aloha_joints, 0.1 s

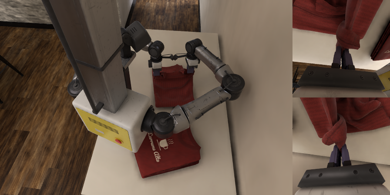R joints 101 41 -97 98 102 -96 -65, 522 -214 973, -12 -7 -99, 84 52 -14, 8. L joints 101 16 -93 107 107 -83 31, 412 -32 973, -12 -7 -99, -85 -51 14, 7. Torso joints 229. Base. Camera -363 -369 1905, 51 27 -82, 44 -90 -3
[1.758, 0.280, -1.616, 1.860, 1.865, -1.453, 0.535, 0.08, 1.770, 0.713, -1.692, 1.712, 1.783, -1.682, -1.128, 0.08, 0.229, 0.000, 0.000, 0.000]

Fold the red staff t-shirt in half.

[1.758, 0.278, -1.615, 1.857, 1.866, -1.453, 0.535, 0.07, 1.770, 0.715, -1.692, 1.711, 1.784, -1.685, -1.131, 0.08, 0.229, 0.000, 0.000, 0.000]
